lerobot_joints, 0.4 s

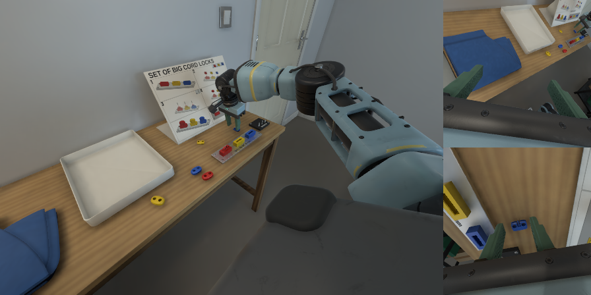R joints 135 51 -120 57 -85 78 -85, 610 -556 820, 0 -21 -98, 100 -1 0, 43. L joints 81 62 2 118 -77 96 12, 455 322 1090, 48 -59 -65, -65 -74 19, 110. Torso joints 316. Base. Head -46 40. Camera 202 -61 1225, 53 -55 -64, -72 -70 0
{"right_j1.pos": 134.9, "right_j2.pos": 50.8, "right_j3.pos": -119.6, "right_j4.pos": 56.7, "right_j5.pos": -84.7, "right_j6.pos": 78.3, "right_j7.pos": -85.1, "right_grip.pos": 39, "left_j1.pos": 81.5, "left_j2.pos": 62.1, "left_j3.pos": 2.1, "left_j4.pos": 118.4, "left_j5.pos": -76.7, "left_j6.pos": 95.8, "left_j7.pos": 11.5, "left_grip.pos": 100, "t1.pos": 315.5, "forward.pos": 0.0, "left.pos": 0.0, "turn_left.pos": 0.0, "pan.pos": -45.7, "tilt.pos": 40.1}

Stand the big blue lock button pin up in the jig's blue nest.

{"right_j1.pos": 132.6, "right_j2.pos": 50.7, "right_j3.pos": -119.3, "right_j4.pos": 54.6, "right_j5.pos": -84.5, "right_j6.pos": 76.6, "right_j7.pos": -86.3, "right_grip.pos": 39, "left_j1.pos": 81.5, "left_j2.pos": 62.1, "left_j3.pos": 2.1, "left_j4.pos": 118.4, "left_j5.pos": -76.7, "left_j6.pos": 95.8, "left_j7.pos": 11.5, "left_grip.pos": 100, "t1.pos": 315.5, "forward.pos": 0.0, "left.pos": 0.0, "turn_left.pos": 0.0, "pan.pos": -45.7, "tilt.pos": 40.1}
